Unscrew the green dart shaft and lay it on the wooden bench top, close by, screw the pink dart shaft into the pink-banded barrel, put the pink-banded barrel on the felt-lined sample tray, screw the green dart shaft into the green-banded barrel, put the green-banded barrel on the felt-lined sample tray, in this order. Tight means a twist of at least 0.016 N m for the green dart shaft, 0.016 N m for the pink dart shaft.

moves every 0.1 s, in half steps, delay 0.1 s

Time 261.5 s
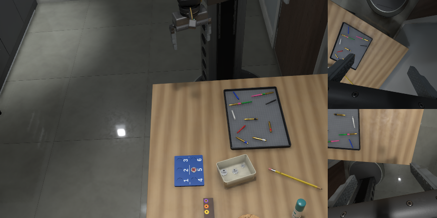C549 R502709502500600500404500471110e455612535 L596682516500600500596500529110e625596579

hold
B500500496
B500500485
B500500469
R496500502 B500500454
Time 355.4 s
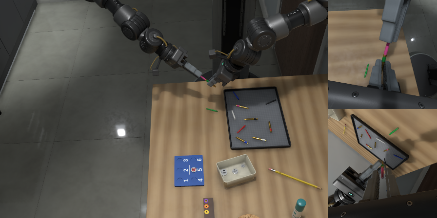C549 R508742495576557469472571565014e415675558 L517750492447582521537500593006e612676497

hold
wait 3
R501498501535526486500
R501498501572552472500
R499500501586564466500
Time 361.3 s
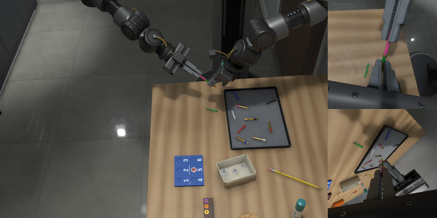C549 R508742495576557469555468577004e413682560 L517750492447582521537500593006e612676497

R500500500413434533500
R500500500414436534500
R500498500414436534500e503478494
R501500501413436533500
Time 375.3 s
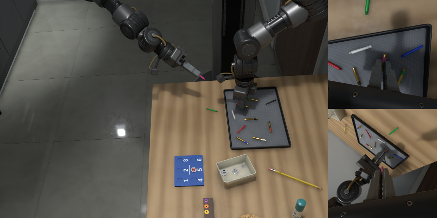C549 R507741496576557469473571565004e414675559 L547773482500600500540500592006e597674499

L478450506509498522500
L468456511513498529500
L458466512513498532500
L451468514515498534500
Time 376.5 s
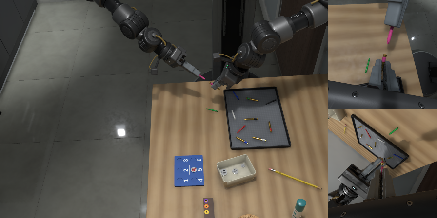C549 R507741496576557469473571565004e414675559 L520752491447582522538500593006e614678497

L490490504
L494494503
hold
hold
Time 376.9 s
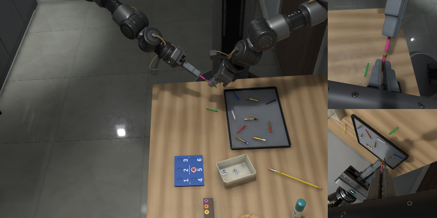C549 R507741496576557469473571565004e414675559 L518750492447582522538500593006e612677497

hold
R503502500 L500500500
R506502500
R506502500
R504502498
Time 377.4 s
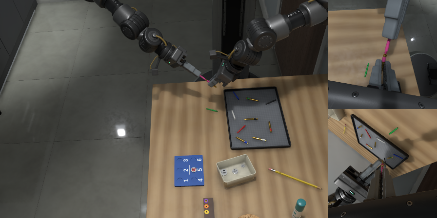C549 R508742496576557469473571565004e414676559 L518750492447582522538500593006e612677497

R504504498
hold
hold
hold
R501500501535526486500e500500500
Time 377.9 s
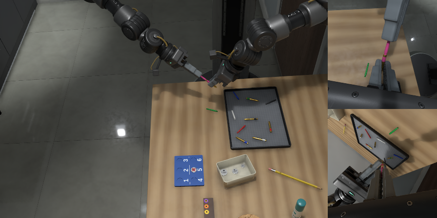C549 R508742495576557469473571565004e415676558 L518750492447582522538500593006e612677497

R501500501570554473500
R501500501587566467500
R500502500586564466500
R500502500587564464500
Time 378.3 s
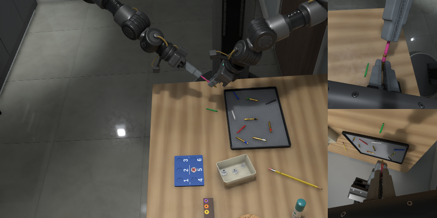C549 R508742495576558469506540591004e414678559 L518750492447582522538500593006e612677497

R500500500586564466500e497514503
R501500501587566467500
R503500500587566467500
R501500501588566465500
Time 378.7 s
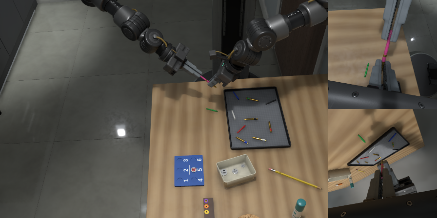C549 R508742495576557469552475581004e414681560 L518750492447582522538500593006e612677497

R500500500586564466500e497516506
R500500500587566464500
R501500501587564467500
R501500501587564467500e501510499
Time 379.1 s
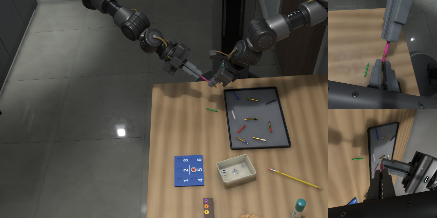C549 R508742495576557469564425517004e413685561 L518750492447582522538500593006e612677497

R503500500587566464500
R501500501587564464500
R501500501586564466500
R501500501587564467500
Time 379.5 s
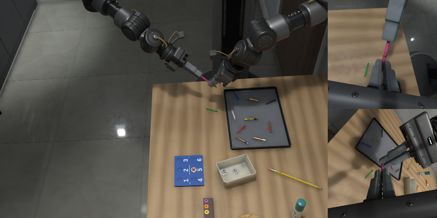C549 R508742495576557469533425442004e413689561 L518750492447582522538500593006e612677497

R501500501588564465500e500512503
R503500500587564464500
R501500501586564466500
R501500501587564467500
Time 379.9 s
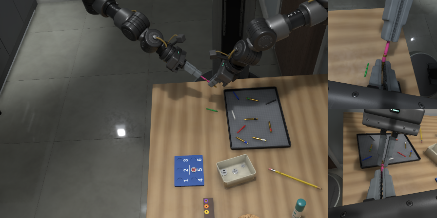C549 R508742495576557469481475405004e413692562 L518750492447582522538500593006e612677497

R500500500588566465500e501512501
R501500499587566464500
R500500500587566464500
R501500501586564466500
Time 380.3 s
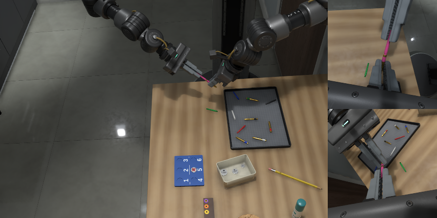C549 R508742495576558469441541431004e413695562 L518750492447582522538500593006e612677497

R501500501587564464500e501512501
R500500500587566464500
R500500500581560467500
R500500500552538480500
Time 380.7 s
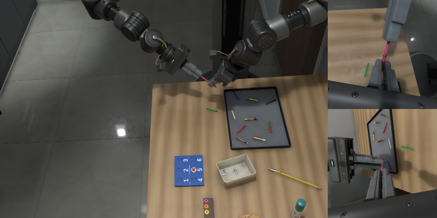C549 R508742495576557469440580501004e413699563 L518750492447582522538500593006e612677497

R500500500520514494500
hold
hold
R501500501500500500510
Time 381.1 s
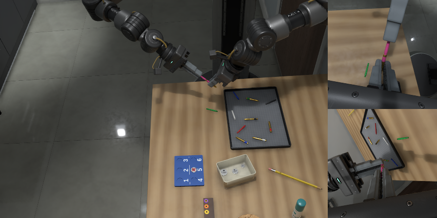C549 R508742495576558470450581530004e414700563 L518750492447582522538500593006e612677497

R500500500500500500509
hold
hold
R501498501493496502500
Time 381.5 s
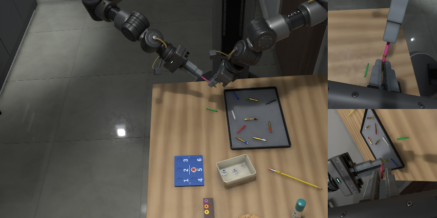C549 R508742495576558470450581530013e414700563 L518750492447582522538500593006e612677497

R501498501465474514500
R500500500433450527500
R500500500416436533500e497480497
R500500500412434535500
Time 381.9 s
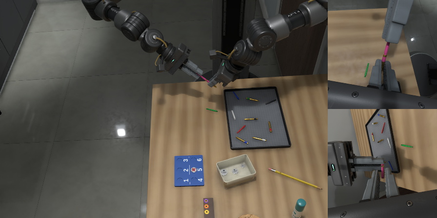C549 R508742495576557469437577489013e414699563 L518750492447582522538500593006e612677497

R500498500413436533500
R500500500414436534500
R500500500413434536500
R500500500414436534500e498478496
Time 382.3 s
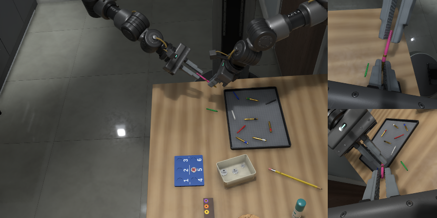C549 R508742495576557469445532423013e413696562 L518750492447582522538500593006e612677497

R500500500412434535500
R500498500412434535500
R501498501412434535500
R501500501414436534500
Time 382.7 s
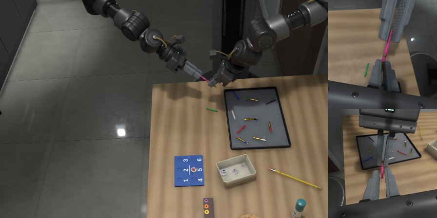C549 R508742495576557469489465407013e413692562 L518750492447582522538500593006e612677497

R500500500414436534500e500482497 L500500500
R500500500413434533500
R500500500414436534500
R500500500412436535500e500480497
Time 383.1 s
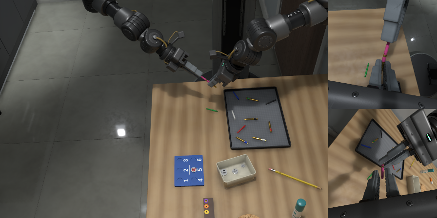C549 R508742495576557470540422452013e413689561 L518750492447582522538500593006e612677497

R500500500412434535500
R501500501414434534500
R501500501414434534500
R500500500412434535500
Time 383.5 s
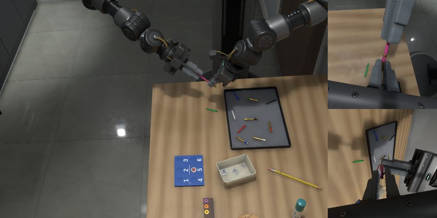C549 R509742495576558470565430529013e413685560 L518750492447582522538500593006e612677497

R500500500412436535500e503478494
R500498500413436533500
R500498500413434533500
R500500500414434534500
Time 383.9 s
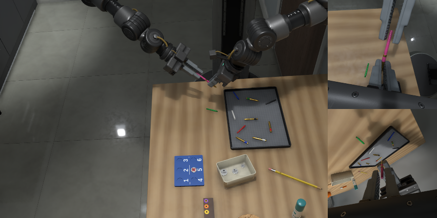C549 R509742495576557469547485587013e414681559 L518750492447582522538500593006e612677497

R500500500414436534500
R500500500420440531500
R500500500448460520500
R500500500480484509500
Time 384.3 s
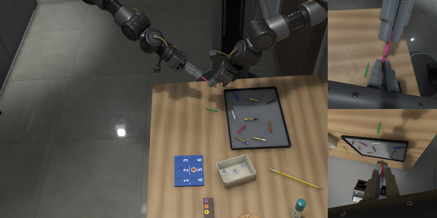C549 R508742495576557470502545589013e414678558 L518750492447582522538500593006e612677497

hold
R501498501500500500487
hold
hold
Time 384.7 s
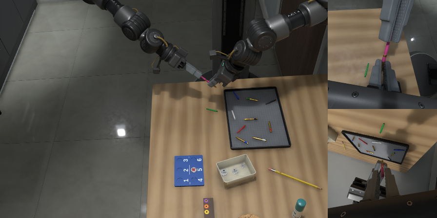C549 R509742495576558470498548588006e415678558 L518750492447582522538500593006e612677497

hold
R500500500506506497500e500494500
R500500500535528486500
R500500500567550473500
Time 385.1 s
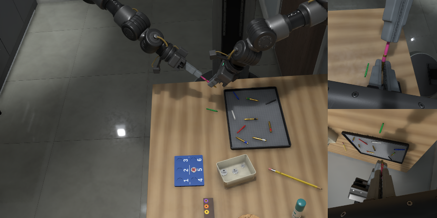C549 R509742495576557469503544590004e415677558 L518750492447582522538500593006e612677497

R500500500583562466500
R499502501586564466500
R499500501587564467500
R500500500587566467500e500510500
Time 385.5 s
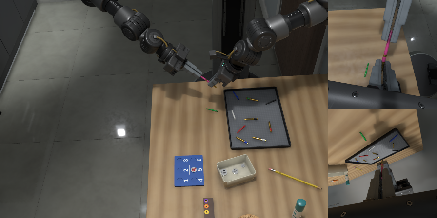C549 R508742495576557469548482586004e414681559 L517750492447582522538500593006e612677497

R501500501587566467500
R501500501586564466500
R500502503587564464500
R500500500588564465500
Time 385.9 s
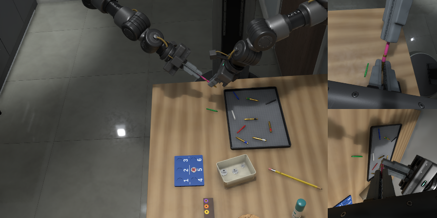C549 R509742495576557469565429527004e413684560 L518750492447582522538500593006e612677497

R500498500587564467500e501510499
R501498501587564467500
R501498501586564466500
R501498501586564466500
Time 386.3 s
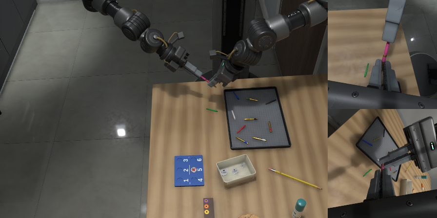C549 R508742495576558469539422451004e413688561 L518750492447582522538500593006e612677497

R501500501587566464500e500514503
R501500501586564466500
R501500501587564464500
R501498501587564464500
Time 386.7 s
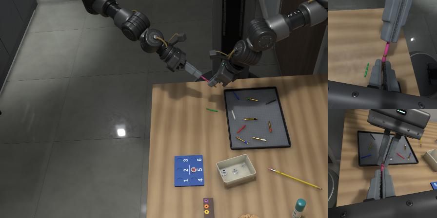C549 R508742495576558469487467407004e413691562 L518750492447582522538500593006e612677497

R500498500587564464500e501514501
R500498500588566465500
R501498499587566464500
R501498501586566466500
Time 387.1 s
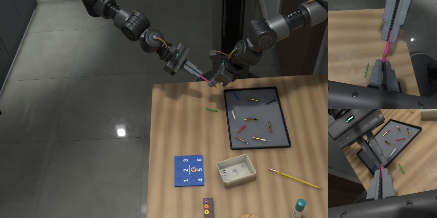C549 R508742495576558469444533424004e413695562 L518750492447582522538500593006e612677497

R500500500586564466500e503512500
R500500500586564466500
R500500500587566464500
R500500500581562467510
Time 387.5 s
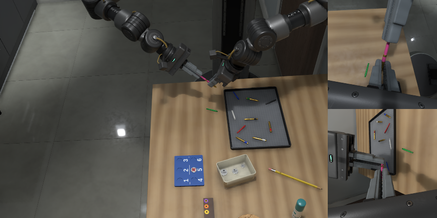C549 R509742495576558470437578492004e414698562 L518750491447582522538500593006e612677497

R500498500550538479509
hold
R500500500
R500500500500500500500
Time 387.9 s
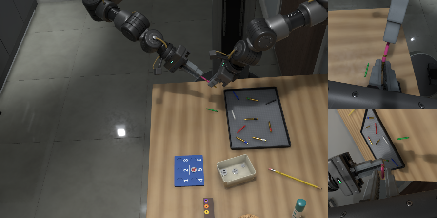C549 R509742495576557470450582529013e414701563 L518750492447582522538500593006e612677497

hold
hold
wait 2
R500500500465474514500
R500500500428448528500e496482499
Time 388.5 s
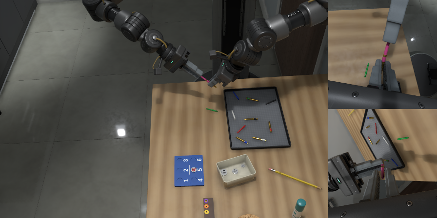C549 R509742495576557470449582526013e414701563 L518750492447582522538500593006e612677497

R500500500414436534500
R501500501414436534500
R501500501413434533500
R500500500413434533500e497478497
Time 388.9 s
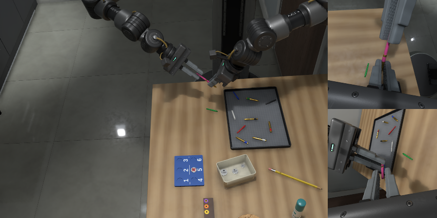C549 R509742495576557469436560452013e414697562 L518750492447582522538500593006e612677497

R500500500413434536500
R500498500413436536500
R501500501412434535500
R500500500412434535500
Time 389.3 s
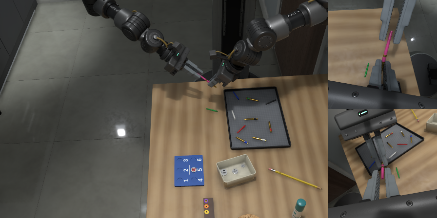C549 R509742495576557469464499407013e413693562 L518750492447582522538500593006e612677497

R500500500412434535500
R500500500414434534500e499482499
R500500500414434534500
R500498500412434535500
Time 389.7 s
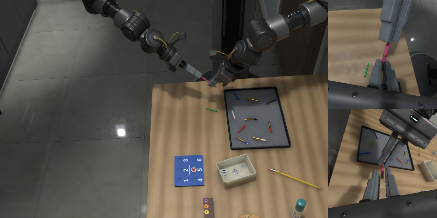C549 R508742495576558470516438423013e413691561 L518750492447582522538500593006e612677497

R500500503413436533500e499482499
R500498500413436533500
R500500500414436534500
R500500500414436534500
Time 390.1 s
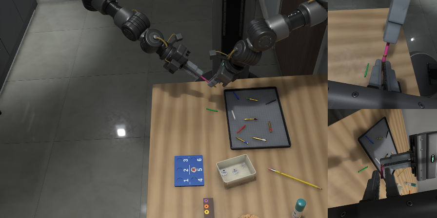C549 R509742495576557469557419490013e413687561 L518750492447582522538500593006e612677497

R501500501413434533500e503480494
R500500500412434535500
R500500500413436533500
R500500500414436534500
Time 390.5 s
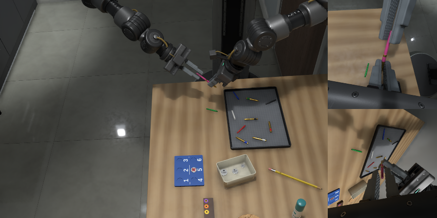C549 R509742495576557469561453564013e414683560 L518750492447582522538500593006e612677497

R500500500414434534500
R500500500412434535500e504478493
R501500501413436533500
R501498501412434535500
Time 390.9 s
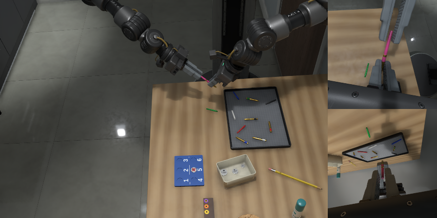C549 R509742495576557469524519595013e414680559 L518750492447582522538500593006e612677497

R499500501414436534500
R500500500420440531500
R500500500450462521500
R500500500480484509500
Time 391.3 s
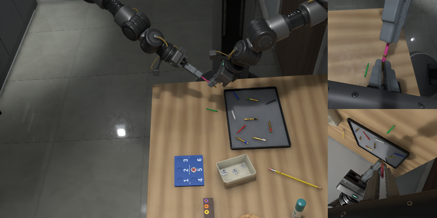C549 R509742495576557469476569568013e415676558 L518750492447582522538500593006e612677497

hold
R500500500500500500487
hold
hold
